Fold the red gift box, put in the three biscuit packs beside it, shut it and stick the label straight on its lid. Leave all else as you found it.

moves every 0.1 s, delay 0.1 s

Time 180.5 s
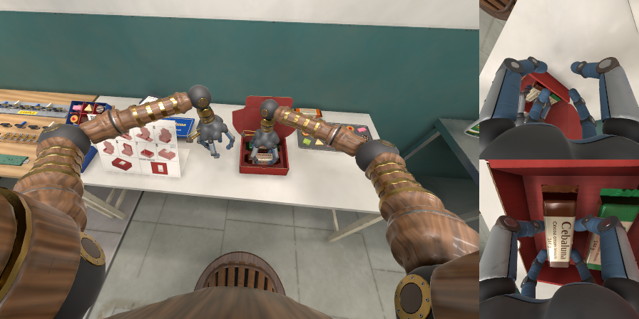C555 R528692392500599483573512567076t500452679i550500678m501548678r451500678e602608331 L472666387514599499401514505070t500545679i545500679m500456679r456500679e373595332 E505555

R502499498
hold
hold
hold
R500498492495500500500e494498504
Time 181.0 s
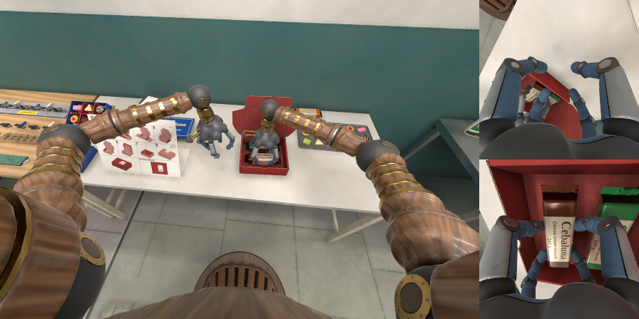C555 R529692392500599483573512567076t500452679i550500678m501548678r451500678e603609331 L472666387514599499401514505070t500545679i545500679m500456679r456500679e373595332 E505555

R499498485490501501500e491499505
R499500484489501501500e488501505
R500501487489500501500
R500501491
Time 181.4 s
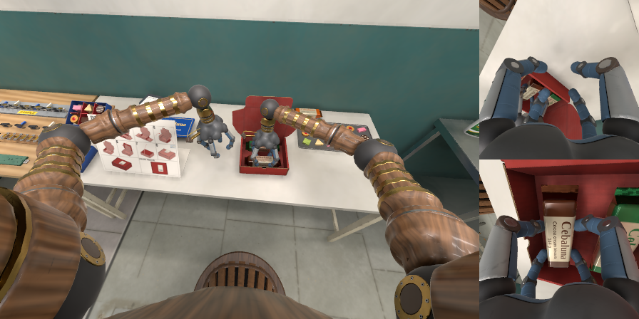C555 R528692387499596472574520565076t500452679i550500678m501548678r451500678e601608331 L472666387514599499401514505070t500545679i545500679m500456679r456500679e373595332 E505555

R500500495498500500500
Rt501509497m493490498r511507497
hold
hold
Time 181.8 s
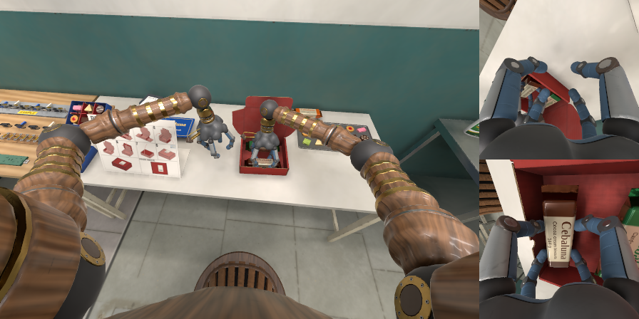C555 R528693384498594466574524563076t500452679i550500678m501548678r451500678e599609332 L472666387514599499401514505070t500545679i545500679m500456679r456500679e373595332 E505555

Rt500504499i494496499m496495499r505503499
R501497500t500499500i500499500m500500499r500499500
R501496501i501500500m500501500r499500500
R501496501t500498500i501499500m500501500r498501500
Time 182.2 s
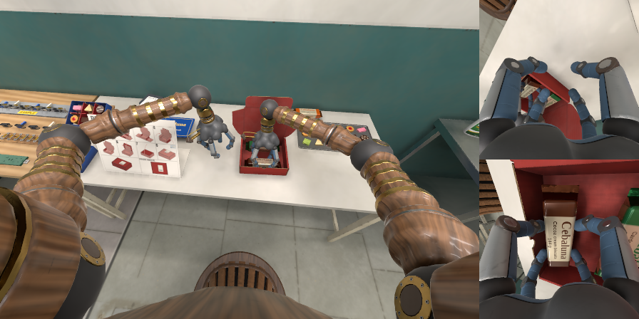C555 R528692385499594466574524563079t500451679i551501679m502549678r450499679e599609332 L472666387514599499401514505070t500545679i545500679m500456679r456500679e373595332 E505555

R501496501t500498500i502499500m499502500r498501500
R501495501t500497500i502499500m499503500r497501500
R501492501t500491500i509498500m498509500r491501500
R500489501t500487500i512499500m499513500r488501500
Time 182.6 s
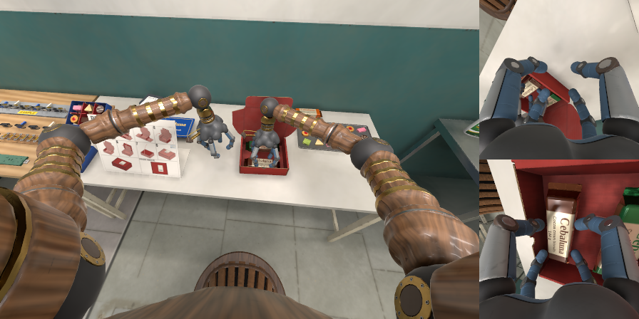C555 R528690386499594466574524563084t500448679i554501679m501552679r447500679e599608332 L472666387514599499401514505070t500545679i545500679m500456679r456500679e373595332 E505555

R500483501t500490500i509499500m499510500r490500500
R501477502
R501470504i501500500e500484508
R504468503500499500500e501483508
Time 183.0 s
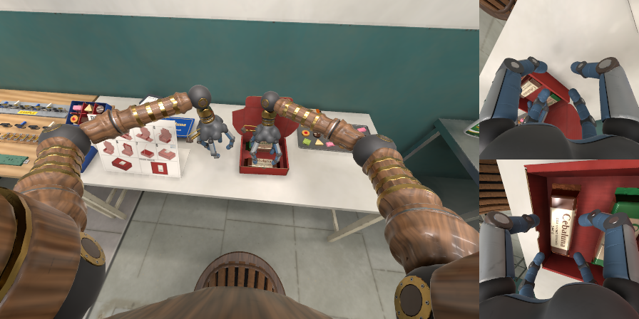C555 R528682387498594466573524563106t500437679i563500679m500563679r437500679e600606333 L472666387514599499401514505070t500545679i545500679m500456679r456500679e373595332 E505555

R516478500501495501500m500501500e510488501
R531490496502489502500
R547495493504484502500
R557494492505481503500e541494479
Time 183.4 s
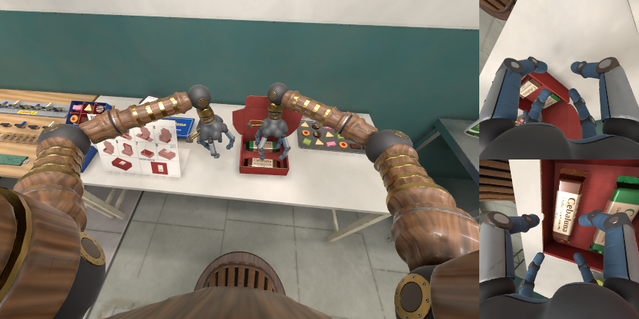C555 R538674387501595469565523572107t500436679i563500679m500563679r436500679e607600333 L472666387514599499401514505070t500545679i545500679m500456679r456500679e373595332 E505555

R561494491506480503500e544491475
R560494491506480503500e542491473
R559494491505480503500e539492471
R559493492505480503500e538490469
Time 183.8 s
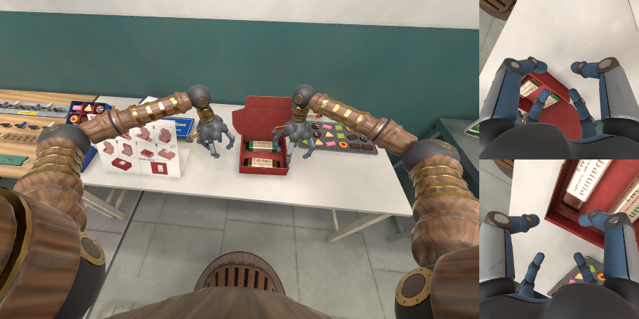C555 R564672384504598479538518591107t500436679i563500679m500564679r436500679e626597321 L472666387514599499401514505070t500545679i545500679m500456679r456500679e372595332 E505555

R560494492505480503500e536489467
R560494492505480503500e534489465
R560494492506479503500e531492463
R559494491506479503500e528492463
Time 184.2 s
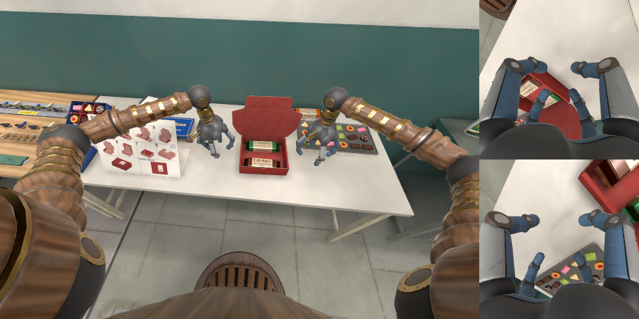C555 R591669382504599489507511599107t500436679i563500679m500564679r436500679e644592305 L472666387514599499401514505070t500545679i545500679m500456679r456500679e372595332 E505555

R559494491505480503500e526491462
R557493492505481503500e522491464
R546495493505484502500
R533496495504489501500
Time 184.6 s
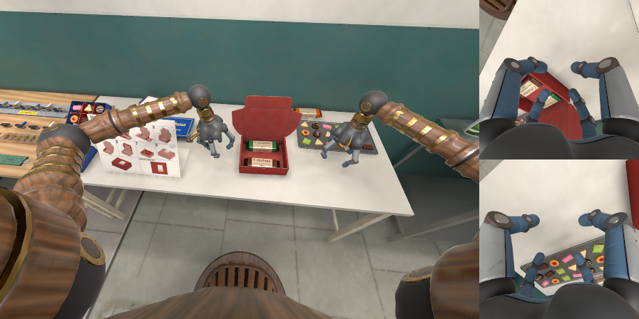C555 R616667379501600498477502597107t500436679i563500679m500564679r436500679e656588287 L471665387514599499401514505070t500545679i545500679m500456679r456500679e372595333 E505555

R516497497502494500500
hold
R498499500
hold
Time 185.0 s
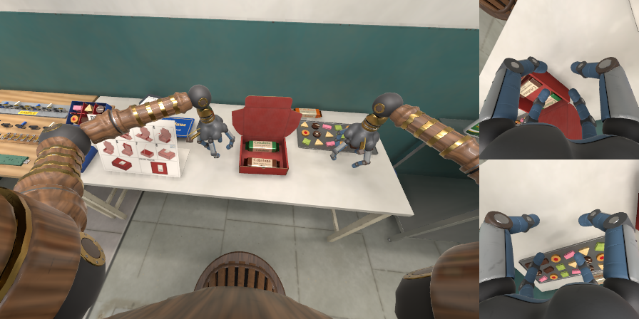C555 R622667379500600501469499595107t500436679i563500679m500564679r436500679e659588280 L471666387514599499401514505070t500545679i545500679m500456679r456500679e372595333 E505555

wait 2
R498499499
R497498499
hold
R498499499
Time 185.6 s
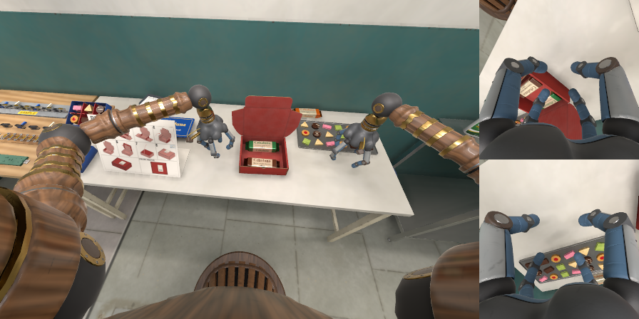C555 R622667379500600500469500595107t500436679i563500679m500564679r436500679e659588280 L471666387514599499401514505070t500545679i545500679m500456679r456500679e372595333 E505555

hold
hold
B502497503
B507489511
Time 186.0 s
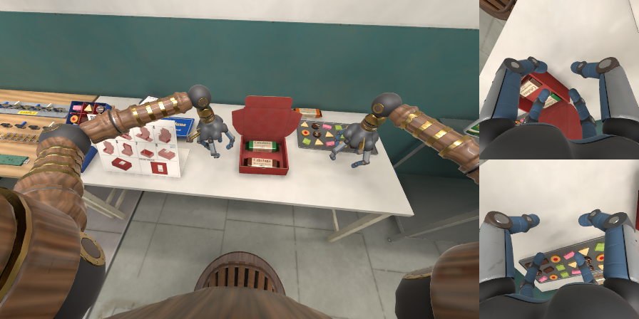C555 R622667379500600500469500595107t500436679i563500679m500564679r436500679e659588280 L472666387514599499401514505070t500545679i545500679m500456679r456500679e372595333 E505555

B515479522
B522468533
B528460542
B533454549
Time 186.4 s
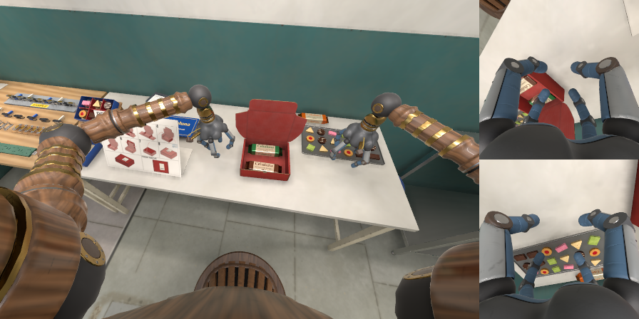C555 R623666379500600501469499595107t500436679i563500679m500564679r436500679e659588278 L472666388515599499401515505070t500545679i545500679m500456679r456500679e373595335 E505555

B536451552
B536451552
B534453550
B530458546
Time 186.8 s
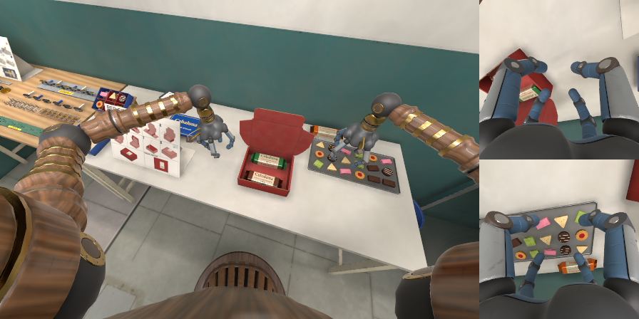C555 R622667379500600500469500595107t500436679i563500679m500564679r436500679e657588276 L471666387514599499401514505070t500545679i545500679m500456679r456500679e371595333 E505555

R497497498500500500500 B525465539
B518474529
B511485517
hold
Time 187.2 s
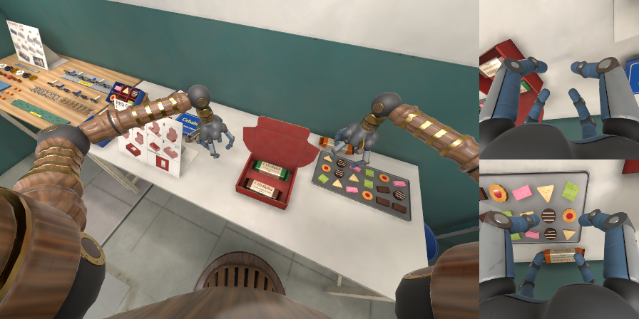C555 R621667378500600500469500595107t500436679i563500679m500564679r436500679e657588278 L470666387514599499401514505070t500545679i545500679m500456679r456500679e370595332 E505555

hold
hold
hold
hold
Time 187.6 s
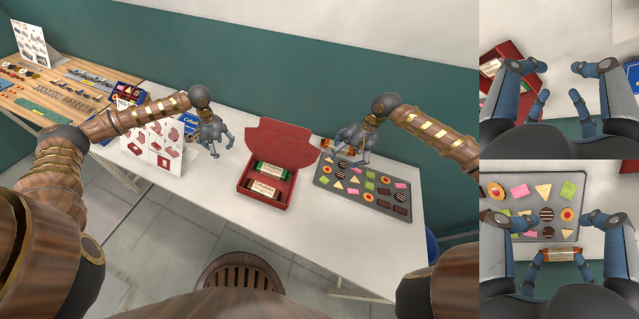C555 R622666378500600500469500595107t500436679i563500679m500564679r436500679e660588281 L472665387514599500401514505070t500545679i545500679m500456679r456500679e373595333 E505555

hold
hold
hold
hold
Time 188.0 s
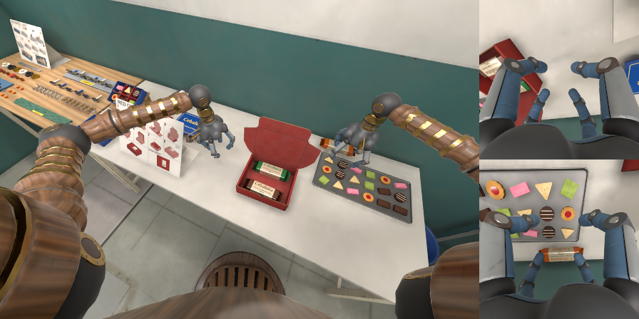C555 R622667378500600500469500595107t500436679i563500679m500564679r436500679e659588280 L471666387514599499401514505070t500545679i545500679m500456679r456500679e372595332 E505555

hold
R504502512500499500500
R511505527
R516508539500498500500
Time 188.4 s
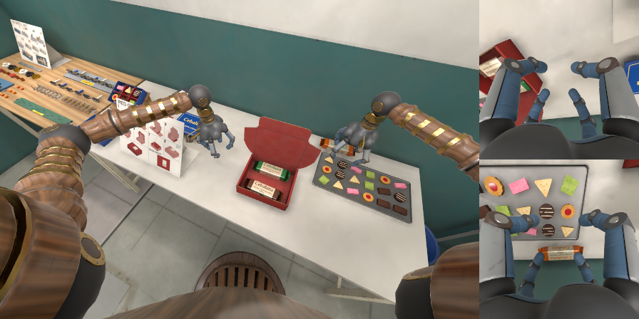C555 R623667383500600500468500595107t500436679i563500679m500564679r436500679e659588283 L472665388514599499401514505070t500545679i545500679m500456679r456500679e372595333 E505555

R519510545500497499500e480498539
R520512547500497499500e475498544
R519514547501497499500e471501544
R517522542e468507542
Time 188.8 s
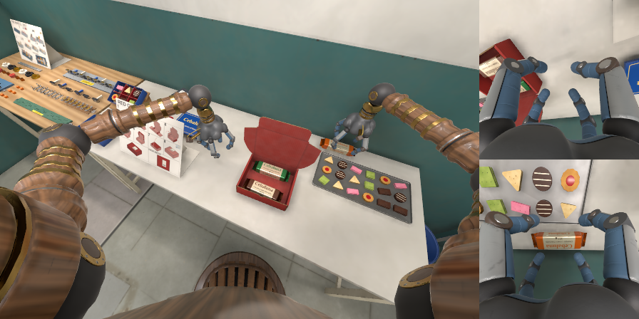C555 R632673402499600499465501594107t500436679i563500679m500564679r436500679e650588298 L471666387514599499401514505070t500545679i545500679m500456679r456500679e372595332 E505555

R514530534502499499500e467511538
R509532521
R504526509501499498500
R504516503
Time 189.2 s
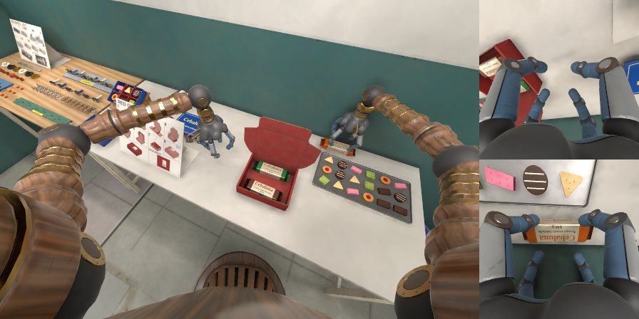C555 R637685415500600500464500593107t500436679i563500679m501563679r440495679e639592312 L472666387514599499401514505070t500545679i545500679m500456679r456500679e373595333 E505555

Rr495505500
Rr494506500
R502501502r494507500
R502501502r493508500
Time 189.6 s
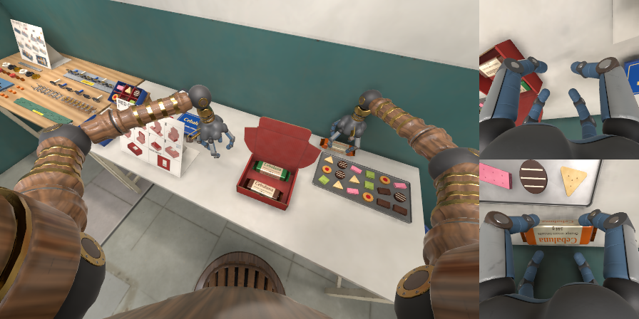C555 R637688416502600502465499593107t500436679i563500679m501563679r440495679e638594312 L472666388514599499401514505070t500545679i545500679m500456679r456500679e373595333 E505555

R504506503497497503500m499501500r492509499
R506511504496497504500r492509499
R507516504m498501500r491510499
R506518504r490511499
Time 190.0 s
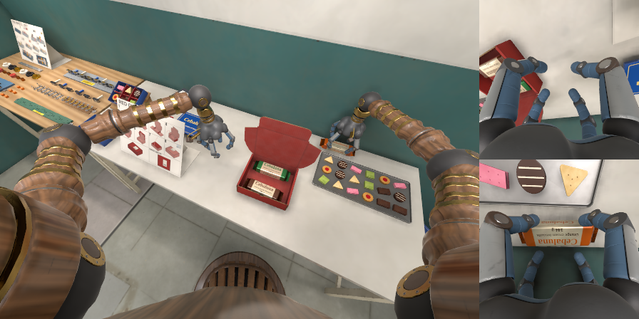C555 R638690417501600503465497594107t500436679i563500679m502563679r440495679e638595313 L472665388514599500401514505070t500545679i545500679m500456679r456500679e374596334 E505555

R506516504494496503500m497501500r490512499
R506510504r491513500
R506505504m496502501r490513500
Rr489513499
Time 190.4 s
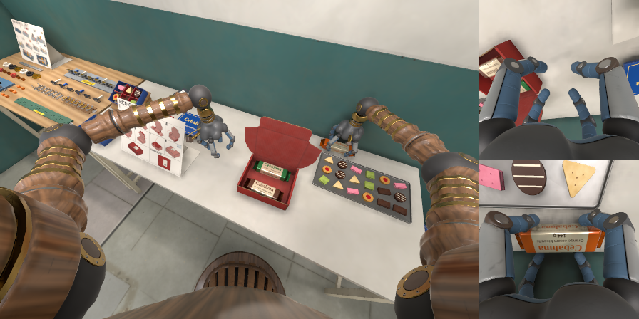C555 R640696416503600504466498594106t500436679i563500679m503562679r440498679e637598313 L472666388515599499401515505070t500545679i545500679m500456679r456500679e374596334 E505555

Rm493503500r488512498
R497499508r486512498
Rt500503500i497500500m495497500r498505500
Rt500508500i492500500m496491500r507501500
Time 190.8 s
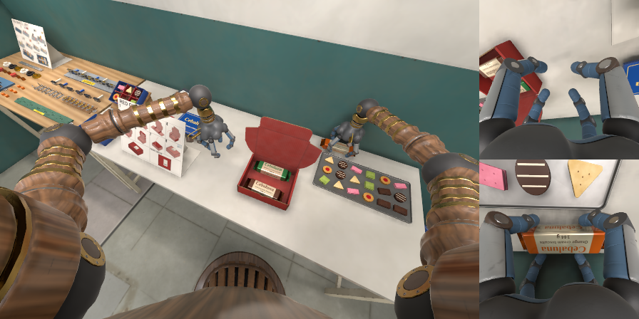C555 R642697415505600504467498594107t500437679i563500679m503563679r442501679e638599313 L472666389515599499401515505070t500545679i545500679m500456679r456500679e375596335 E505555

Rt500512500i488500500m497488500r512499500
Rt500512500i488500500m497487500r512502500
Rt500499500i502500500m499487500r499505500
Rt500502499i499501500m498491500r503506499
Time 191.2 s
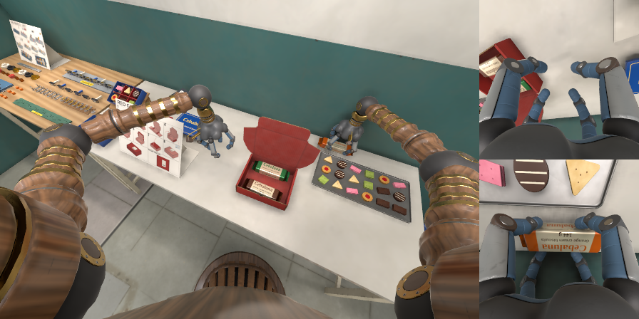C555 R638696416502600503465498593086t500444680i554499679m502550680r451495680e635598313 L472666388514599499401514505070t500545679i545500679m500456679r456500679e373595333 E505555

Rt500506498i493501498m499496498r508506497
Rt500511498i486501497m500493496r514506496
Rt500513497i483501496m501490495r517506494
Rt500512497
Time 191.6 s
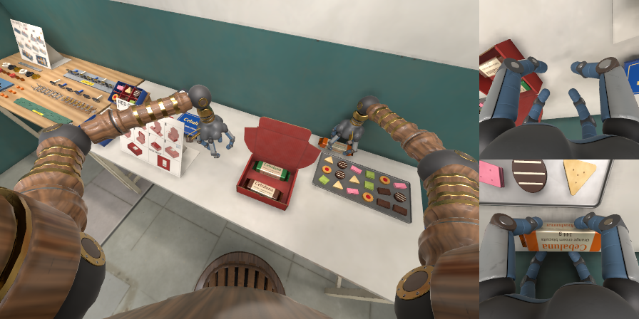C555 R639696416500600502465498594080t500444679i554498679m499544678r452495679e635598314 L472666388514599499401514505070t500545679i545500679m500456679r456500679e373595333 E505555

hold
Rm501492497
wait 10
R500496503
R500492503
R500484503
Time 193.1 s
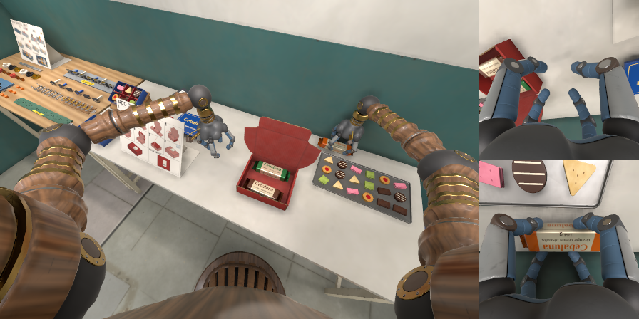C555 R639696416500600501465499594079t500445679i552497679m499544678r453496679e634598314 L472666388514599499401514505070t500545679i545500679m500456679r456500679e373595333 E505555

R500474503
R500464501e501479509
R499458497e506476505
R497458491e509480499
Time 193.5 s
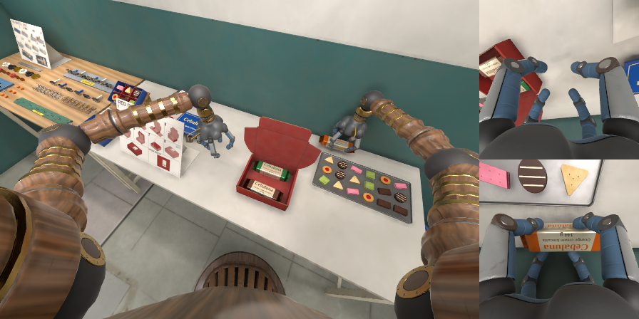C555 R638688415498600500465499594077t500447679i552497679m499543678r454498679e637594312 L471665387514599499401514505070t500545679i545500679m500456679r456500679e372595333 E505555

R494463485e511484494
R493473483m502491497r512496497
R494481484i488503497m502490497r511495497
R496489489
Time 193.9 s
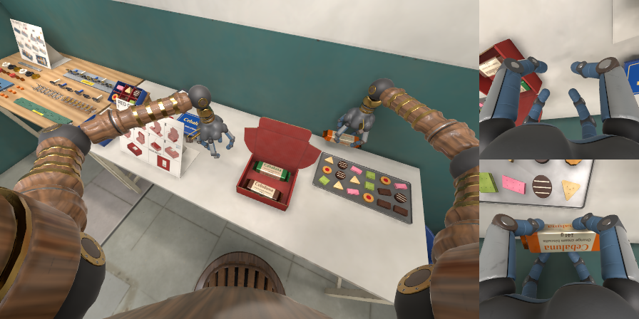C555 R636673410499600499462500593076t500448678i551497678m498544678r456502678e644587307 L471666387514599499401514505070t500545679i545500679m500456679r456500679e372595332 E505555

Ri489504497r512494496
hold
hold
hold
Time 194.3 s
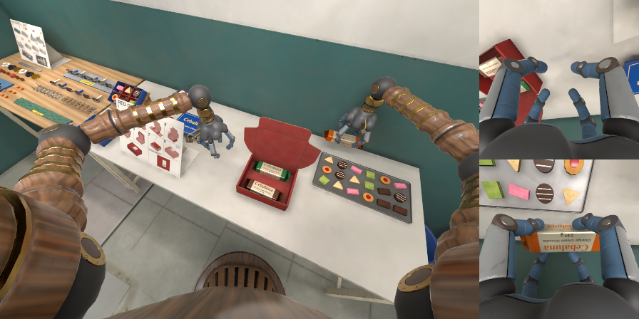C555 R635671408499600499462501592077t500448678i551497678m498544678r455502678e646586305 L471666387514599499401514505070t500545679i545500679m500456679r456500679e372595332 E505555

R495497483i489505497m504490497r512493496
R492496465e517503475
R490496450e523504462
R488496441500499501500e524505455
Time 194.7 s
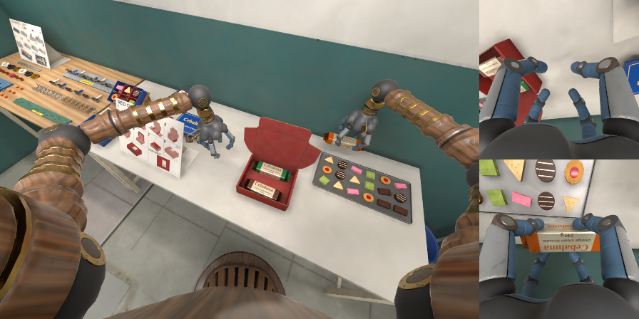C555 R634671401499600498462501592077t500448678i551498678m498544678r455501678e650587298 L472666387514599499401514505070t500545679i545500679m500456679r456500679e372595332 E505555

R486496437e522505452
R486497436499499501500i489506497m504491497r511492496e518505453
R484497437e515505454
R482498437e512505455
